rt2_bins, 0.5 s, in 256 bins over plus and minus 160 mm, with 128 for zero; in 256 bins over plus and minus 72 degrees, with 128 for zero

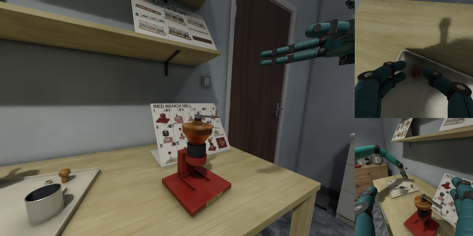R 488 -193 386, 11 99 -7, 99 -10 6, 126, tips 0 -75 146, 12 74 147, -12 74 147. L 454 664 44, 23 47 -85, 67 -71 -21, 27, tips 0 23 145, 12 -22 146, -12 -21 146. Base. Camera 200 9 274, 99 9 -14, 9 -100 0

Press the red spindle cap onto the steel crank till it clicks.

0 128 128 128 128 128 128 0 128 128 128 128 128 128 128 128 128 130 128 120 129 128 128 199 128 128 128 128 128 128 128 128 128 128 128 128
